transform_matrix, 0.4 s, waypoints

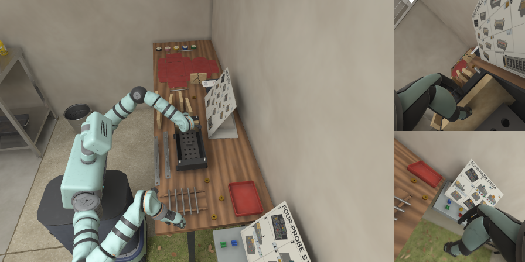R 490 -354 1050, 0 0 -100, 94 -34 0, 31, tips 13 9 104, 13 69 105, 5 37 62. L 596 313 979, 0 34 -94, 0 -94 -34, 29, tips 13 -18 104, 17 -60 105, 4 -60 105. Base. Camera 523 -783 2026, 9 69 -72, 99 -13 0
right matrix: 0.341 0.940 -0.003 0.490 0.940 -0.341 0.002 -0.354 0.000 -0.003 -1.000 1.050; gripper: 0.031; thumb: 0.013 0.009 0.104; index: 0.013 0.069 0.105; middle: 0.005 0.037 0.062
left matrix: 1.000 0.005 0.001 0.596 0.004 -0.939 0.345 0.313 0.002 -0.345 -0.939 0.979; gripper: 0.029; thumb: 0.013 -0.018 0.104; index: 0.017 -0.060 0.105; middle: 0.004 -0.060 0.105
base: 0.000 0.000 0.000

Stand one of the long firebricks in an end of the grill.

right matrix: 0.341 0.940 -0.004 0.491 0.940 -0.341 0.000 -0.352 -0.002 -0.003 -1.000 1.051; thumb: 0.013 0.010 0.104
left matrix: 1.000 0.004 -0.005 0.596 0.005 -0.947 0.322 0.323 -0.003 -0.322 -0.947 0.983; gripper: 0.028; thumb: 0.013 -0.019 0.104; index: 0.018 -0.060 0.105
